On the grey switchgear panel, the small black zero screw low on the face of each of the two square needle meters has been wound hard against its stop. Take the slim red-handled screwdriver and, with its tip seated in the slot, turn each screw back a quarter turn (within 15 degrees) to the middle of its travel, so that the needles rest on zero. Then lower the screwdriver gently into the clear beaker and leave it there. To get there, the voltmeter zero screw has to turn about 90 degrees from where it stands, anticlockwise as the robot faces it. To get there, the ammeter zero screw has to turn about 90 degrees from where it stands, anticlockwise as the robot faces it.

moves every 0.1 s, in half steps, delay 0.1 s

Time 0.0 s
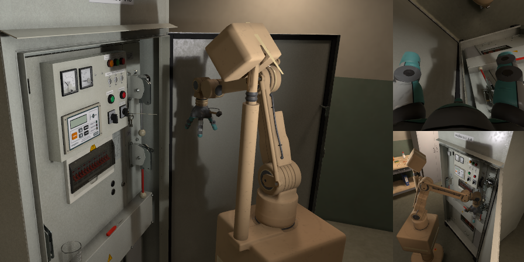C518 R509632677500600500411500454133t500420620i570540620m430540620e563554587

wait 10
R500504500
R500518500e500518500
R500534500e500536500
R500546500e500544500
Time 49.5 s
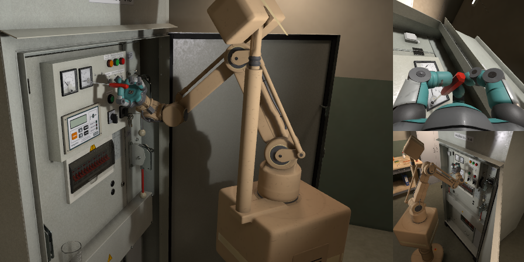C518 R438557563461441429524420555021t500478607i518510608m483510608e540531573

R498502498535500491500t501512491i493490491m501491495
R498502500535502491500t501512491i493490491m501491495
R498502498535502493500t501512491i493490491m501491495
R498502498533500493500t501512491i493490491m501491495
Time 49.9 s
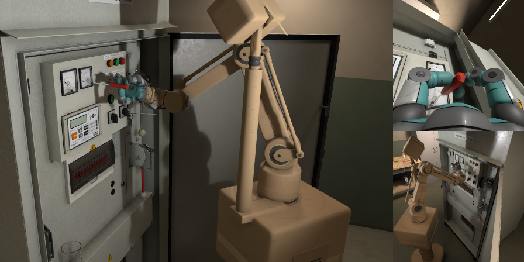C518 R437557562457467416517406528021t500478607i518510608m483510607e549527572

R498500500533500491500t501512491i493490491m501491495
R498500500535502491500t501512491i493490491m501491495
R498502498535502493500t501512491i493490491m501491495
R498502496535500493500t501512491i493490491m501491495
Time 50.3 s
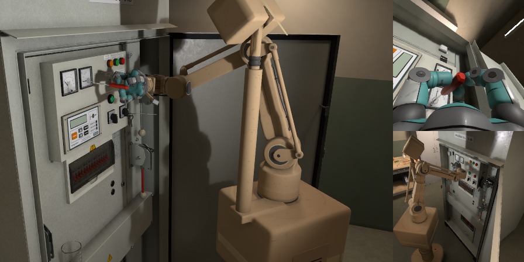C518 R437558562455489411512401506021t500478607i518510608m483510607e553526571

R498502498535500491500t501512491i493490491m501491495
R498502498535502491500t501512491i493490491m501491495
R498502498533502493500t501512491i493490491m501491495
R498504496533502493500t501512491i493490491m501491495
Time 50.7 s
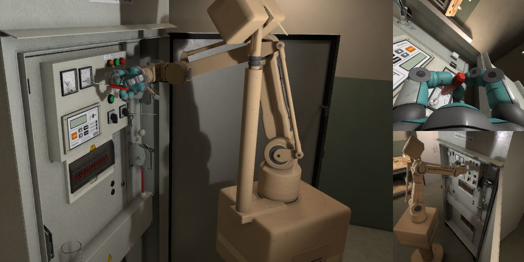C518 R437559561455516412505402480021t500478607i518510608m483510607e558524568

R498504498535502493500t501512491i493490491m501491495
R498502498535502491500t501512491i493490491m501491495
R498502498533502491500t501512491i493490491m501491495
R498502498529502493500t501512491i493490491m501491495
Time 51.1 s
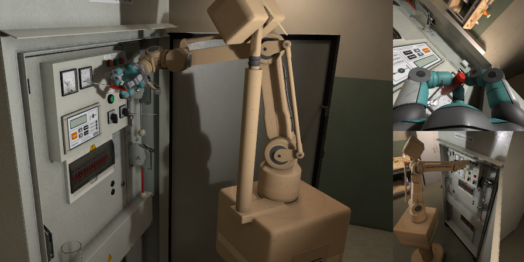C518 R437560561456543421498412453021t500478607i518510608m483510607e562523566

R498502498526502496500t501512491i493490491m501491495
R498502498520502496500t501512491i493490491m501491495
R498502500512502497500t501512491i493490491m500491495
R498500500506500499500t501512491i493490491m501491495
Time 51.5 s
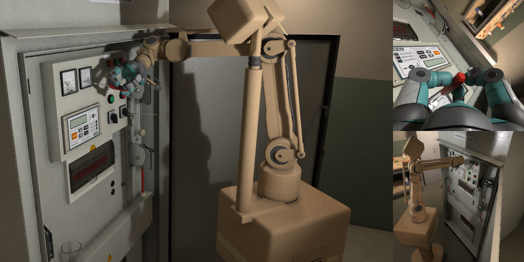C518 R437560561456558431493421438021t500478607i518510608m483510607e564523564

Rt501512491i493490492m501491496
Rt501512491i493490492m501491496
Rt501512491i493490491m500491495
Rt501512491i493490491m500491495
